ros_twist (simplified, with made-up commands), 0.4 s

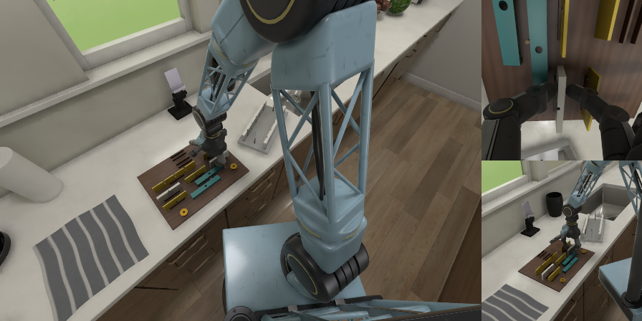R 503 257 968, 7 5 -100, 81 58 9, 12, tips 0 -19 176, 30 125 157, 0 16 178, -30 122 159. Camera 11 196 1678, 55 -6 -83, -11 -99 0

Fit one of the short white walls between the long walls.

twist: {linear: {x: 0.000, y: 0.000, z: 0.000}, angular: {x: 0.00, y: 0.00, z: 0.00}}
gripper: {position: 0.000}
thumb: {thumb_x: 0.000, thumb_y: 0.014, thumb_z: -0.005}
index: {index_x: 0.000, index_y: -0.001, index_z: 0.003}
middle: {middle_x: 0.000, middle_y: -0.022, middle_z: -0.009}
ring: {ring_x: 0.000, ring_y: -0.003, ring_z: 0.001}
